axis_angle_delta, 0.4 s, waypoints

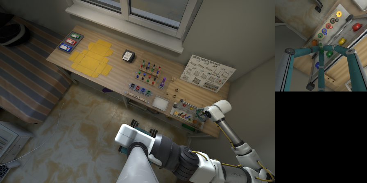R 403 -371 232, 1 1 -100, 99 15 1, 8, tips 0 -9 200, 10 6 201, -9 6 200. Base. Camera 25 13 1252, 33 16 -93, 42 -91 -1

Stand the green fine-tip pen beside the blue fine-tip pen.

position: -0.8 0.2 -6.5; rotation: 0.06 -0.07 -1.00 18.5; gripper: 0.0; thumb: 0.0 0.7 -0.2; index: -0.8 -0.6 -0.3; middle: 0.7 -0.6 -0.3
base: 0.0 0.0 0.0
